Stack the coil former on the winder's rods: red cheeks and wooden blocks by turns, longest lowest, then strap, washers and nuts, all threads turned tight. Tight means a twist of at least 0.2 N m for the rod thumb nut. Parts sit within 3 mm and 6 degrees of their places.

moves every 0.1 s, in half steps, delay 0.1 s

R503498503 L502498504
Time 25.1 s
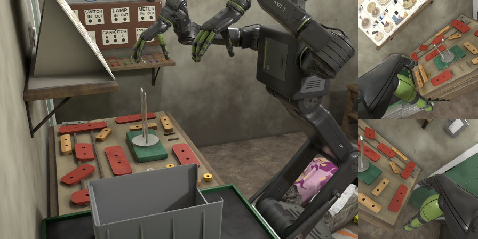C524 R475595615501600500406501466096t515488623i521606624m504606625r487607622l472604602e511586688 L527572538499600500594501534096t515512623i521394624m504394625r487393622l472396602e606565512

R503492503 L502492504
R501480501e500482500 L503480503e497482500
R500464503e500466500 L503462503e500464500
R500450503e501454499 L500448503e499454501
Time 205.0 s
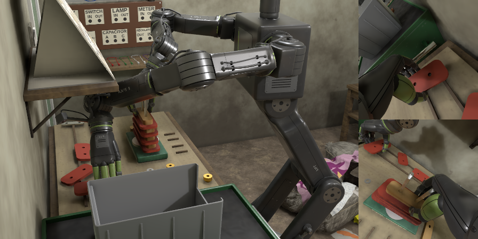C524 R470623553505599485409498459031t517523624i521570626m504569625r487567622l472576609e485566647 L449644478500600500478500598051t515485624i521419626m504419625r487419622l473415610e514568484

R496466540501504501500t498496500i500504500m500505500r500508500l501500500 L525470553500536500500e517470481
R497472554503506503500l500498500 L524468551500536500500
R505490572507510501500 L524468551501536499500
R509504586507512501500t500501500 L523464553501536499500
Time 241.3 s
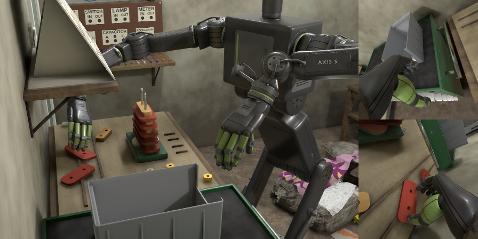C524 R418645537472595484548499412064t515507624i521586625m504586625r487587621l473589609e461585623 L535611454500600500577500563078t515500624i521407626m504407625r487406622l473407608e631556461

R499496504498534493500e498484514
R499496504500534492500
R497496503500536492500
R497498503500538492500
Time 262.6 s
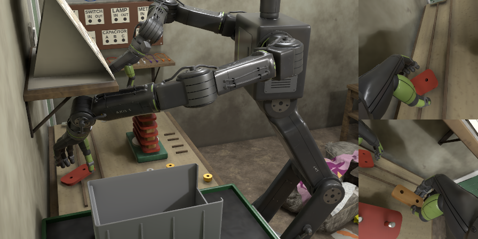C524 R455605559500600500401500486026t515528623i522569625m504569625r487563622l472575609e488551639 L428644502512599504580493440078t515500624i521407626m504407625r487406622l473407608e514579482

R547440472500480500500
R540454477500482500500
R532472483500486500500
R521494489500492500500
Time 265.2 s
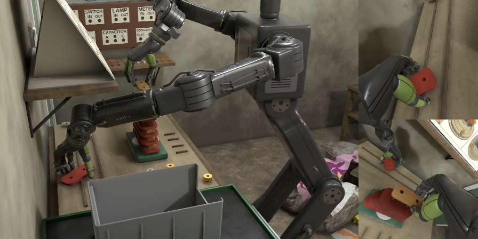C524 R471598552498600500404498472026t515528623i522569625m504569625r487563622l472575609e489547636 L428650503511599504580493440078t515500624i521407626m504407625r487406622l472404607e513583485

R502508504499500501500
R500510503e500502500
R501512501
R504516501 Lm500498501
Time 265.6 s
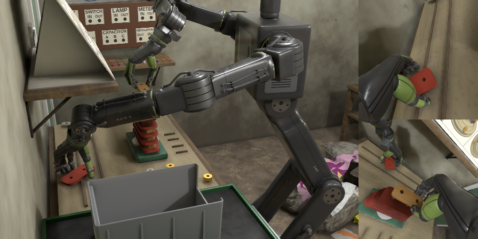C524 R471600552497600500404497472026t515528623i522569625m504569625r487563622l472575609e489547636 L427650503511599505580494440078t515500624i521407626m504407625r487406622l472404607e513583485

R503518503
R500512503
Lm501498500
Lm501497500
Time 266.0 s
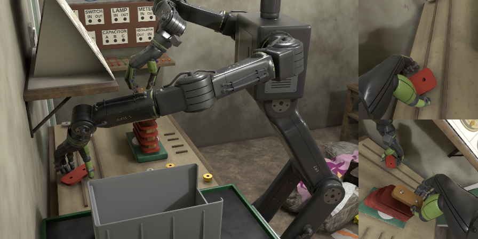C524 R471604552497600500404497472026t515528623i522569625m504569625r487563622l472575609e489549636 L428649503511599505580494440078t515500624i521407626m504407625r487406622l472404607e513583485

R503498503
Lt500494500i500504499m500505500r500506500l500505502
R503504503 L504500504t500488500i500510500m500512500r500512500l500511502
R500512503 Lt500488500i500511500r500512500l501511502
R501522501 Lt500489500i500512500m500512500r500511500l500508501
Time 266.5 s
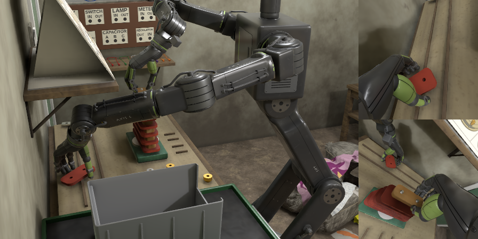C524 R471605552497600500404497472026t515528623i522569625m504569625r487563622l472575609e489550636 L427650503511599505580494440064t515492625i521413625m504412625r487414622l472413609e513583485

R503526503 Lt500496500i500502500m500501500r500504500l500503500
R503522503 Lt501480497i500510499m500505499r500503500l500504500
R503514503 Lt503461490i499519497m500509498r500505499
R501506501 Lt504452483i499526494m500514497r501507499
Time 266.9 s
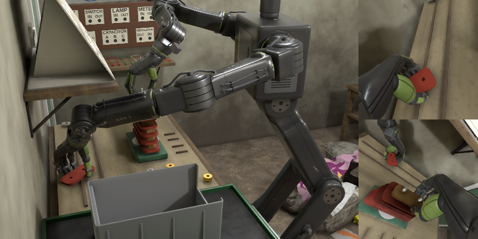C524 R471610552497600500404497472026t515528623i522569625m504570625r487563622l472575609e488553635 L428650503511599504579494440051t516485624i521419626m504418625r487420622l473419609e513583485

R501502501 Lt503455484i499527494m500512498r501508499
Lt503453482i500531493m500516497l500504500
Lt502458485i500528494m500515498
Lt501464489i500523496m500512498r500506499
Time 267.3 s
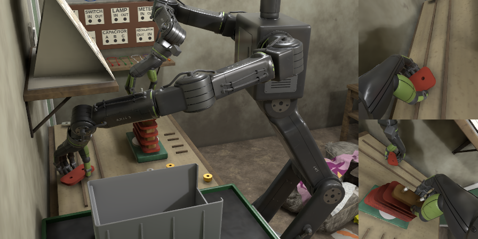C524 R471611552497600500404497472026t515528623i522569625m504570625r487563622l472575609e488553635 L428650503511599504579494440049t516484625i521419626m504419625r487420622l473422609e513583485

Lt500472493i500518497m500509499r500504499
Lt499476495i500516498m501508499l500493500
hold
Lt500475494l500494500
Lm500508499
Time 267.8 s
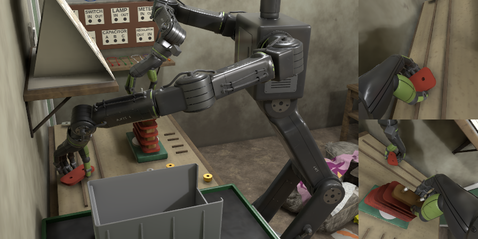C524 R471611552497600500404497472026t515528623i522569625m504570625r487563622l472575609e488553635 L428650503511599504580494440050t516485625i521420626m504420625r487420621l472417609e513583485

Ll500499500
hold
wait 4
Rt502521493i499487497m500493498 L507484504500498500500
Rt500501500i500499500m500499500 L512470508500496500500
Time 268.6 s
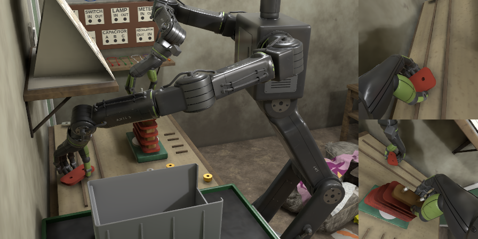C524 R471611552497600500404497472026t515528623i522569626m504570625r487563622l472575609e488553635 L428649503512599505580493440050t516485624i521420626m504420625r487420621l472416609e514583484

Rt500498500i500502500m500502500r500502500l500502500 L521462516499488501500
R503496506t500496500i500504500m500504500r500505500l500505500 L533470527499480501500
R499484513t500491500i500507500m500507500r500511500l500507500 L544474535497472503500e534446453
R494470524500498500500t500491500r500511500l500503500 L552476541497468503500e535432464
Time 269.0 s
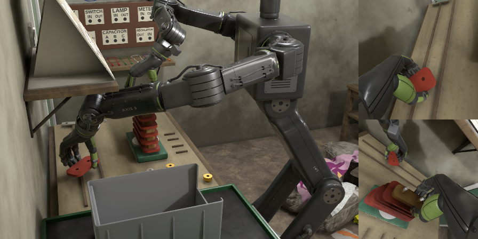C524 R471610553497600500404497472035t515523624i522573626m504574626r487568622l472579610e488552636 L434643507509599504587494452050t516485624i521420626m504420625r487420621l472416609e520574474

R489470539500496500500t500495501i499502500m500501500l501498500 L555470547499466504500e524424479
R486480552500492500500 L554464551500464503500e518426492
R479496568500488500500i499498499 L551448551499462501500e518440495
R476512581500486497500 L548432551499462501500e518464492
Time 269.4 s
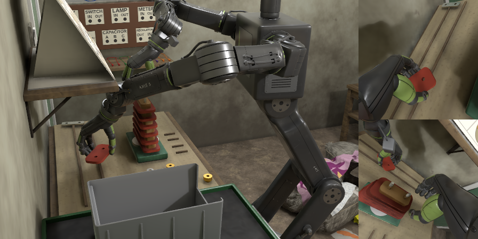C524 R467606563497600500406497466042t515518625i521575626m504576626r487576622l473578610e489551649 L445636517505600505597496476050t516485624i521420626m504420625r487420621l472416609e526558471

R478524590500484497500 L539416549497462503500e514468496
R481528593500482500500 L534406546497464503500e505456510
R485534594500482500500 L534402546497468500500e500444521
R486536596501482499500 L535400548497470500500e499440528
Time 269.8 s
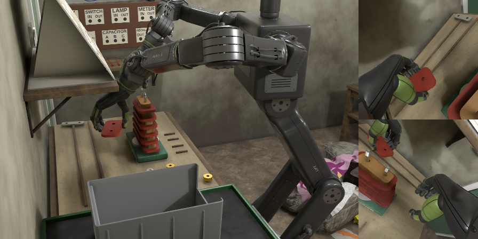C524 R463611580498600500410498456042t515518625i521574625m504575626r487576622l473577610e492556665 L452620525502600504600498499050t516485624i521420626m504420625r487420621l472416609e529552470

R486534593501482499500 L536406546496470502500e497442533
R486536593500482497500 L538412545496472502500e496444537
R489536593499482499500 L535430539496478499500e496450537
R489536593500482500500 L529450531496482499500
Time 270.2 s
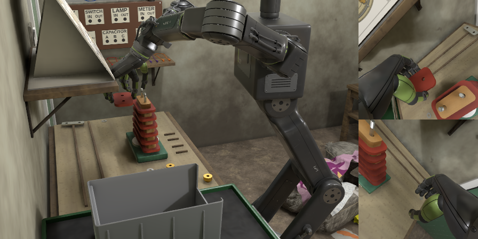C524 R460620603499600499418499443042t515518625i521574625m504575626r487576622l473577610e506564689 L460599535500600501598500522050t516485624i521420626m504420625r487420621l472416609e529536478

R492534584501484499500 L521476522499488499500
R491530576501486499500 L513498512500494500500
R492526560501488499500e534506528 L507506504
R495518544500490500500 L504504498
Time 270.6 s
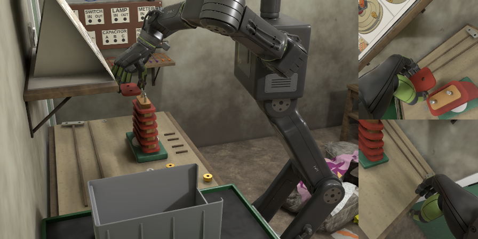C524 R458627618500600499424500435042t515518625i521574625m504575626r487576622l473577610e514568698 L463597539500600500596500528050t516485624i521420626m504420625r487420621l472416609e528533481

R498506523501494501500
L504496498500498500500
hold
hold
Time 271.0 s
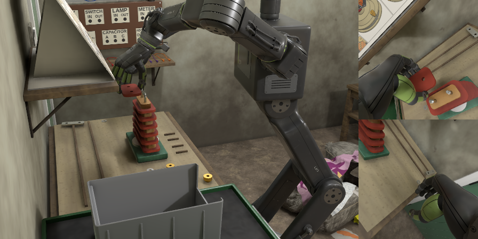C524 R457629623500600500426500433042t515518625i521574625m504575626r487576622l473577610e518568701 L463597539500600500596500528050t516485624i521420626m504420625r487420621l472416609e528534481

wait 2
L503498497
R504498496 L504500496
hold
L503498497
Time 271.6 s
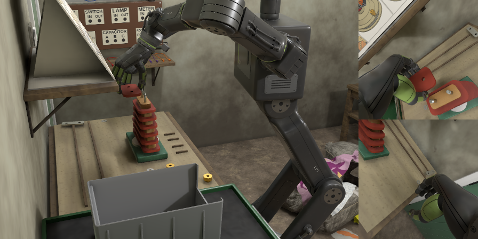C524 R457629622500600500426500433042t515518625i521574625m504575626r487576622l473577610e518568700 L463598538500600500596500528050t516485624i521420626m504420625r487420621l472416609e528534481

hold
hold
L509498508
L516498518
L524498530500502500500
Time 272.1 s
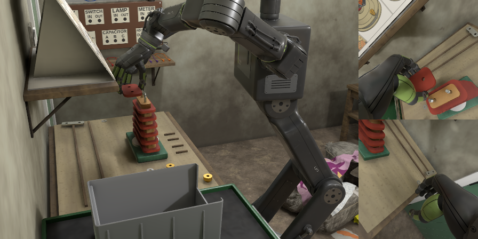C524 R457629622500600500426500433042t515518625i521574625m504575626r487576622l473577610e518568700 L464598540500600500596500528050t516485624i521420626m504420625r487420621l472416609e528534482

L527500535e488484522
L529502534
L524502530
L520506523
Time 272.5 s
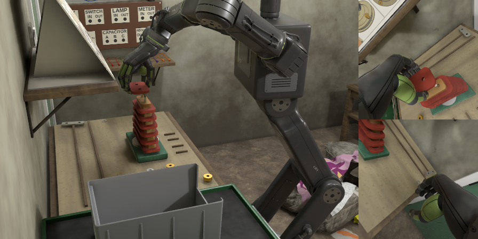C524 R457629623500600500426500433042t515518625i521574625m504575626r487576622l473577610e518567700 L470598548500600500596500528050t516485624i521420626m504420625r487420621l472416609e526531486

R503496497 L515506516
L510506509
L507504504
L504506498
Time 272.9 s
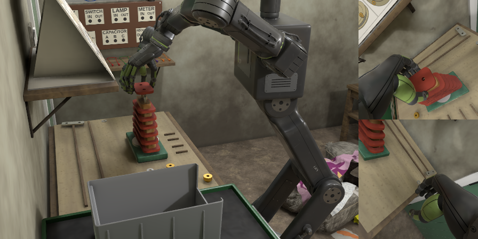C524 R457629622500600500426500433042t515518625i521574625m504575626r487576622l473577610e517567700 L471600550500600500596500528050t516485624i521420626m504420625r487420621l472416609e524531488

L503508497
L501510499
L503512500
L504516498
